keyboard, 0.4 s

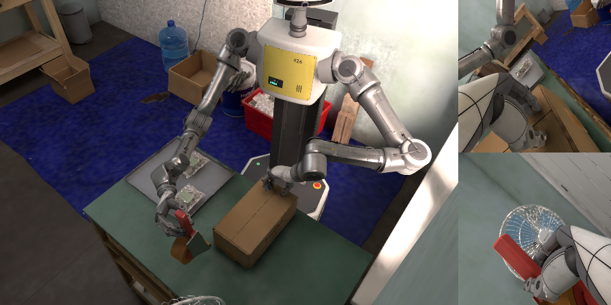R -162 964 585, 77 5 -63, -63 -7 -78, 16, tips 15 31 134, 18 64 135, 6 62 135, -12 60 130. L 152 1112 830, -15 98 -11, 75 5 -66, 35, tips 14 -25 134, 25 -76 136, 7 -77 135, -11 -77 131. Base. Camera 2003, -2 73 68, 100 3 0

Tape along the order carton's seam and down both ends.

R> d56 f2 s35 k2 l2 x15 thumb -1 0 0 index 1 3 2 ring 0 -1 0 L> z3 index 0 -1 0
